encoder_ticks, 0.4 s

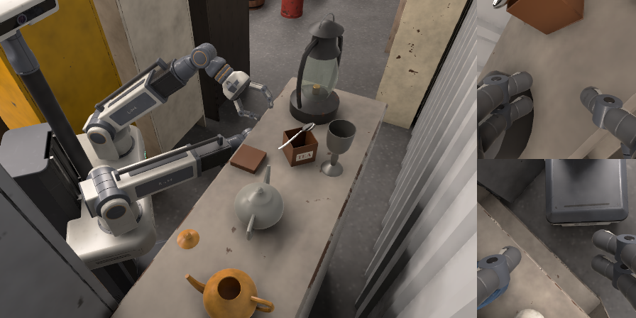R joints -14 85 103 0 -113 -76, 445 -69 958, -45 -12 -88, -3 99 -12, 59, tips 0 -39 146, 12 37 147, -12 37 147. L joints -20 125 75 21 -73 11, 573 -112 1367, 59 -58 -56, -71 -4 -70, 40, tips 0 29 146, 12 -28 147, -12 -28 147. Torso joints 709. Camera 300 -900 2069, 15 65 -74, 96 -27 -4
1884,3016,103,2047,762,1188,59,0,-39,146,12,37,147,-12,37,147,1817,3473,75,2286,1216,2176,40,0,29,146,12,-28,147,-12,-28,147,709

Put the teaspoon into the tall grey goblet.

1884,3016,103,2047,762,1187,60,0,-39,146,12,38,147,-12,38,147,1778,3442,68,2410,1314,1900,40,0,29,146,12,-28,147,-12,-28,147,709
